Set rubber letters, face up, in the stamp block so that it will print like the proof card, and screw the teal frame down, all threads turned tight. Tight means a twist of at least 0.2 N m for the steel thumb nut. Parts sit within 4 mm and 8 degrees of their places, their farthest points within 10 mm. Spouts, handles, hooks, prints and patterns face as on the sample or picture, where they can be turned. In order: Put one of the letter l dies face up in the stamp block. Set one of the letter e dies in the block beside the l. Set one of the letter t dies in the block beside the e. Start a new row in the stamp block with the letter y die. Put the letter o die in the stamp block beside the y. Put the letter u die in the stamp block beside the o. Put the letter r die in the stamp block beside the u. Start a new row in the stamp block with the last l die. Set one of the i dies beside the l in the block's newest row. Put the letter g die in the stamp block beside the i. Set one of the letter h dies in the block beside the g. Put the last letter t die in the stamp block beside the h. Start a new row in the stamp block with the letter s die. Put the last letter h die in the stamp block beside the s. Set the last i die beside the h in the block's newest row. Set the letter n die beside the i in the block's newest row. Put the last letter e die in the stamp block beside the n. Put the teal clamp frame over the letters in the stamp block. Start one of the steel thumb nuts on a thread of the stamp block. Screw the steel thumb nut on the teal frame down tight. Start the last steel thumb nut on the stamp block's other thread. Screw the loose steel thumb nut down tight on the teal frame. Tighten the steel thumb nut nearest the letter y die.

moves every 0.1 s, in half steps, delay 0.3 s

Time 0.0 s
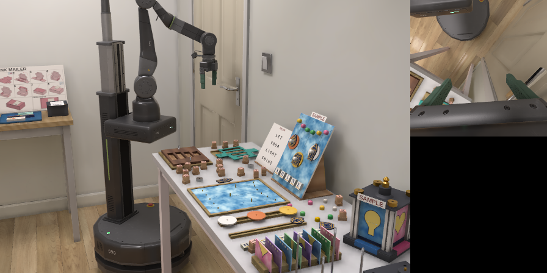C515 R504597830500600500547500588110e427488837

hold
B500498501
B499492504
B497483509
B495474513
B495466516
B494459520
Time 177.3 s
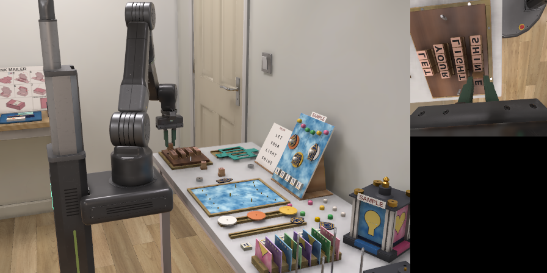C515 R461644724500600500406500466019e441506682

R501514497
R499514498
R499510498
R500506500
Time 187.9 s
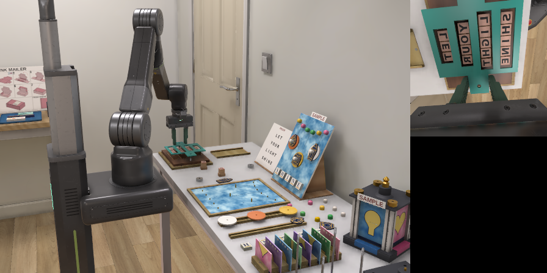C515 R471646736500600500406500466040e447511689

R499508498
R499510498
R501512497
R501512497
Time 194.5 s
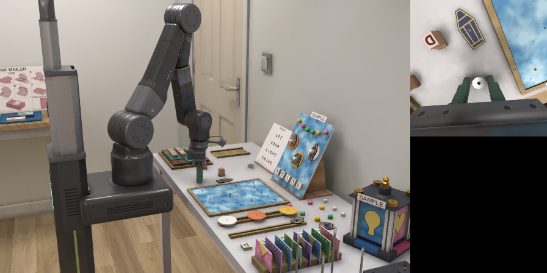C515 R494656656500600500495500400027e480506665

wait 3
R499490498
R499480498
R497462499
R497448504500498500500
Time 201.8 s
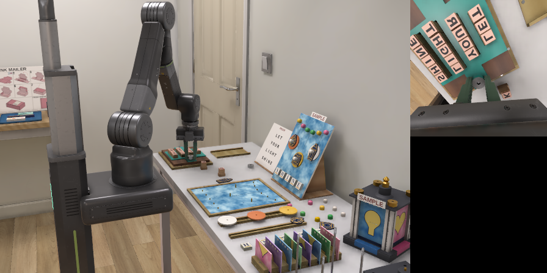C515 R484649700500600500599500490024e458505677

R502502499500500500508
hold
hold
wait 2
R499498498500492500500
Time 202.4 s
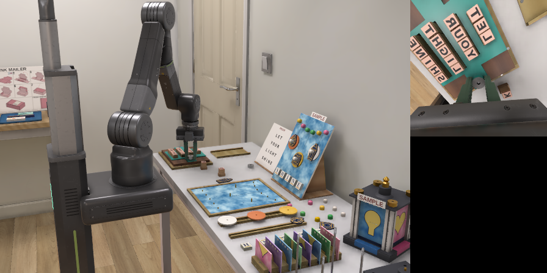C515 R484649700500600500599500489032e458505677

R499498498500452500500
R501498497500408500500
R501498497500386500500
R499498498500382500500
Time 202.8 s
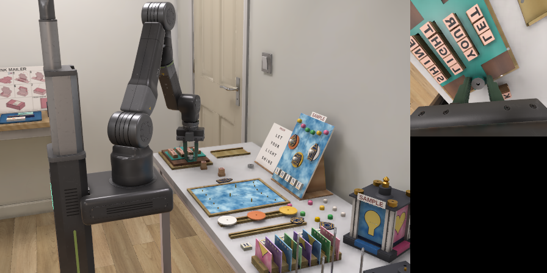C515 R484649700500600500600500505032e458505677

R499498498500382500500
R499500498500382500500
R501500497501382502500
R501498497501382502500
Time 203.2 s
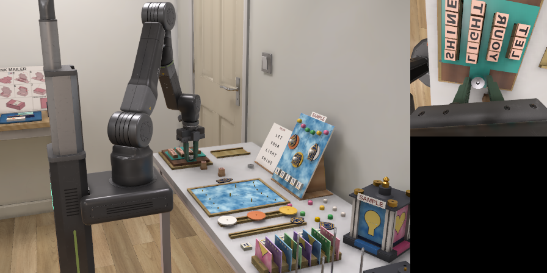C515 R485649700500600500560500580032e458505677

R499498498500382500500
R499498498500382500500
R499498498500382500500
R501498497500382500500
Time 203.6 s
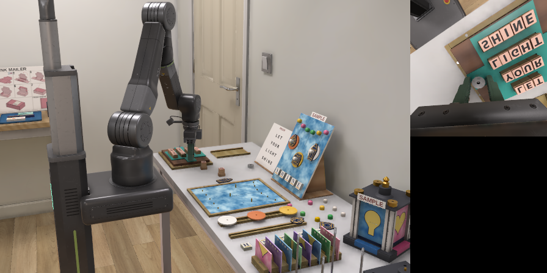C515 R485649700500600500475500597032e458505677

R501500497500382500500
R499500498500382500500
R499498498501382502500
R499498498501382502500
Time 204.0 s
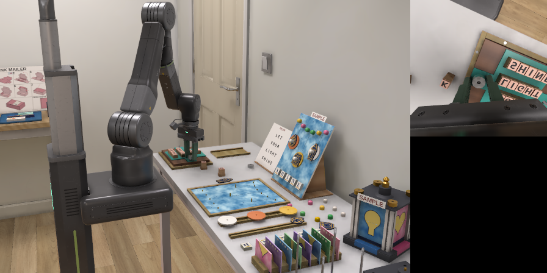C515 R485649700500600499409500541032e458505677

R501498497502382499500
R501498497502380499500
R499498498500382500500
R499500498500382500500
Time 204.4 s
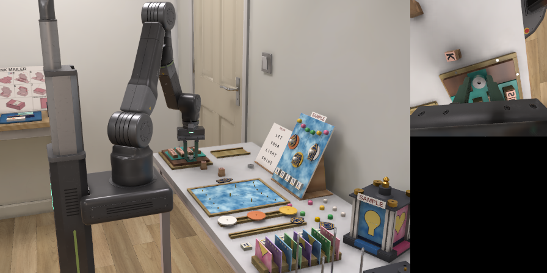C515 R485649700500600500411500455032e458505677

R499500498500382500500
R501498497500382500500
R501498497502382499500
R499498498503390501469
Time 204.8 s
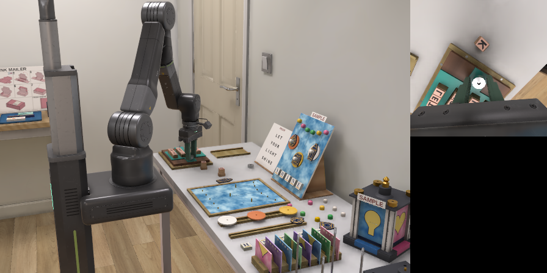C515 R485649700500600500480500402032e458505677

R499498498500432500500
R499500498500476500500
R499500498
hold
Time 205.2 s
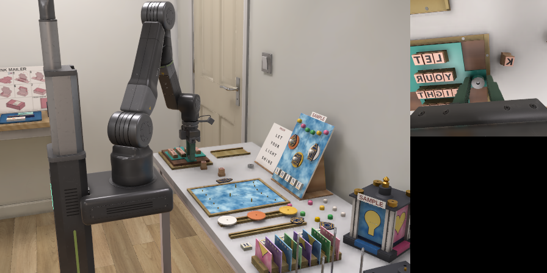C515 R485649700500600500551500414032e458505677

hold
hold
hold
R501500497500528500500
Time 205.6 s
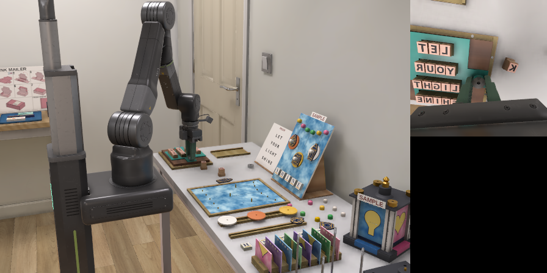C515 R484649700500600500553500415024e458505677

R501500497500558500500
R501500497500584500500
R501500497500606500500
R501500497500616500500
R501500497500618500500
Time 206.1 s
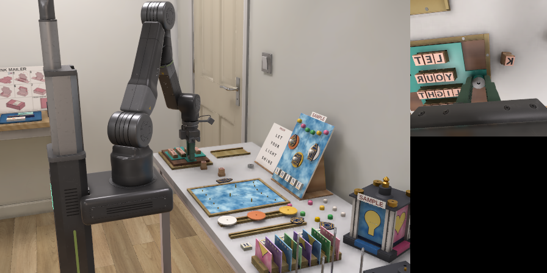C515 R484649700500600500506500400024e458505677

R501500497500618500500
R501500497500618500500
R501500497498618501500
R501500497498618501500
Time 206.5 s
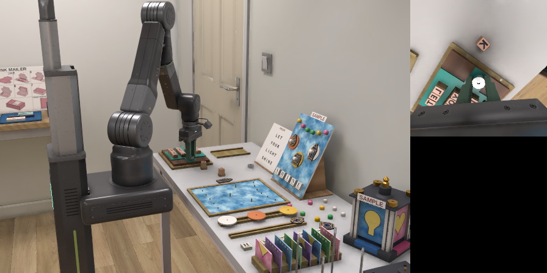C515 R484649700500600500426500433024e458505677

R501500497500618500500
R501500497500618500500
R502500499500618500500
R502500499500620500500
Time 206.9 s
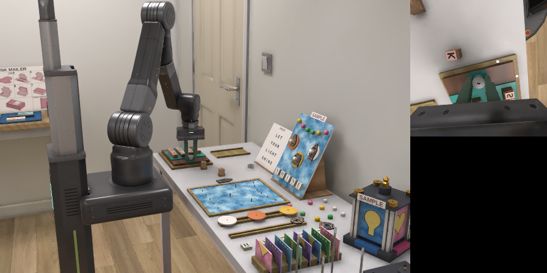C515 R484649700500600500401500516024e458505677

R502500499500620500500
R502500499500618500500
R504500498500618500500
R504500498500618500500
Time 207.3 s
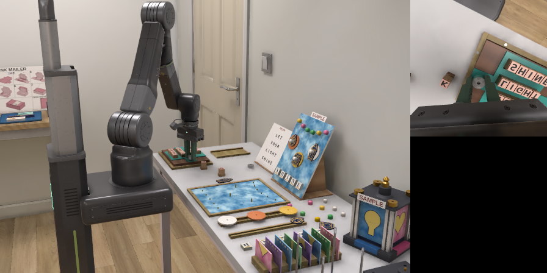C515 R484649700500600500451500587024e458505677

R503500496498618501500
R503500496500618500500
R503500496500618500500
R503500496500618500500
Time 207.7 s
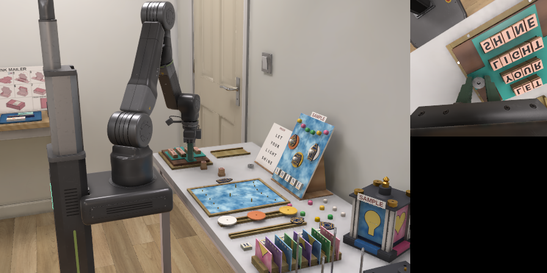C515 R484649700499600500538500593024e458505677

R503500496498618501500
R503500496498614501500
R503500496497594499500
R503500496499570498500
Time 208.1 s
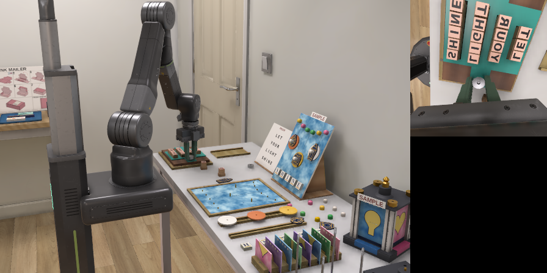C515 R484649700499600501596501529024e458505677

R503500496500538500500
R503500496500512500500
hold
hold
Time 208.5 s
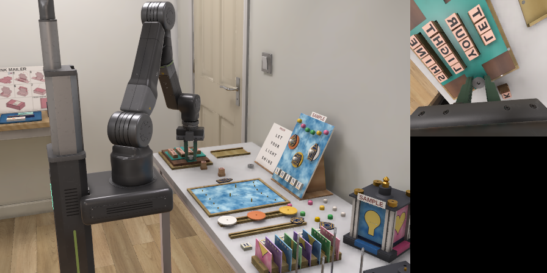C515 R484649700499600500599501487024e458505677

R501500497500500500510
R501500497500500500508
hold
hold
hold
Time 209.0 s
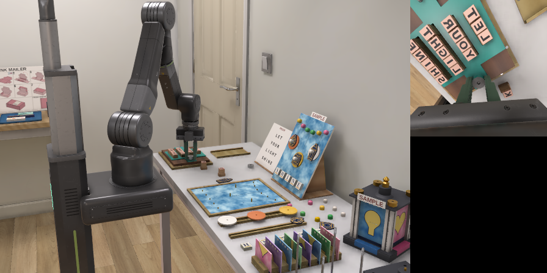C515 R484649700499600500599501485024e458505677

hold
R501498497500472500500
R501498497500424500500
R499498498500394500500
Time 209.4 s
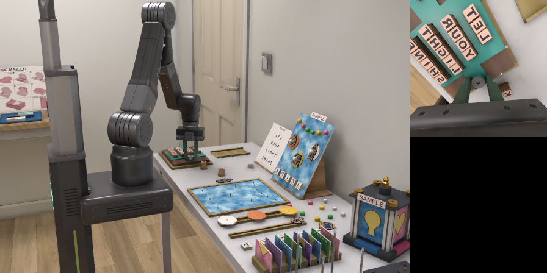C515 R485649700499600500599501488032e458505677

R499500498500384500500
R499500498500382500500
R501498497500382500500
R499498498500382500500
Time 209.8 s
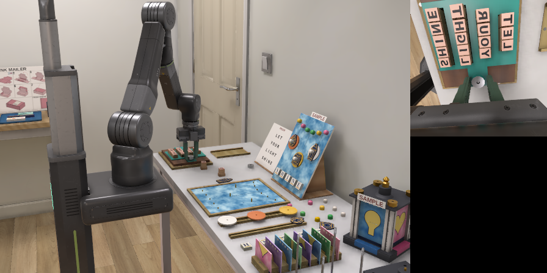C515 R485649700500600500578501562032e458505677

R499498498501382502500
R499498498501382502500
R501498497502382499500
R501500497502382499500
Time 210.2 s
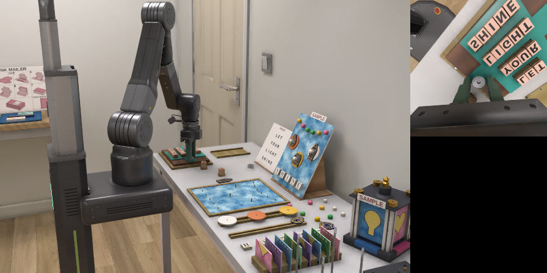C515 R484649700499600500501500600032e458505677

R499500498500382500500
R499500498500382500500
R499498498500382500500
R501498497500382500500
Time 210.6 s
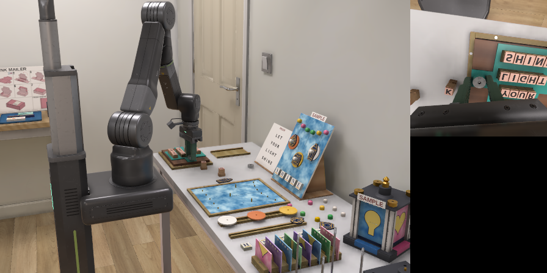C515 R484649700500600500422500563032e458505677

R501498497500382500500
R499500498500382500500
R499500498500382500500
R499498498500382500500
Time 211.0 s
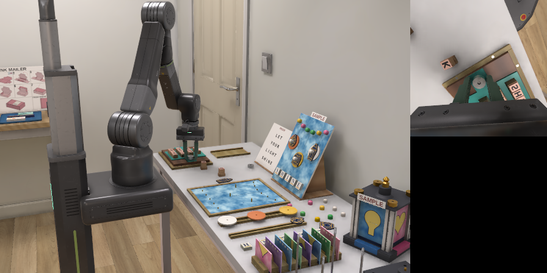C515 R485649700500600500401500490032e458505677

R501498497500382500500
R501498497500382500500
R499498498500382500500
R499498498503382501500
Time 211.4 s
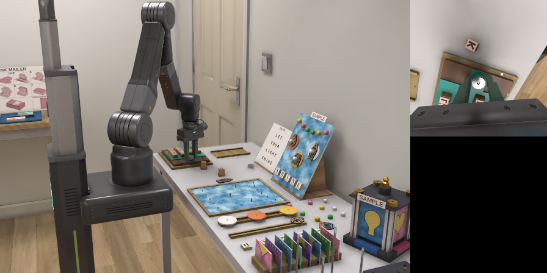C515 R485649700500600500446500416032e458505677

R499500498501382502500
R501500497500408500469
R499500498500456500500
R499498498
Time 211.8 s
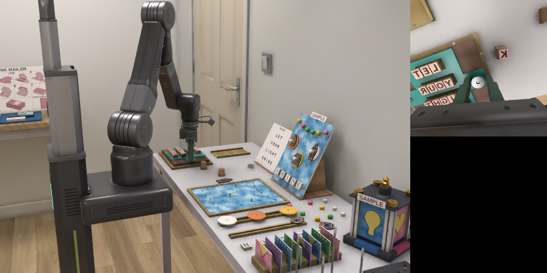C515 R484649700500600500540500408032e458505677

R500498496500500500500
hold
hold
hold
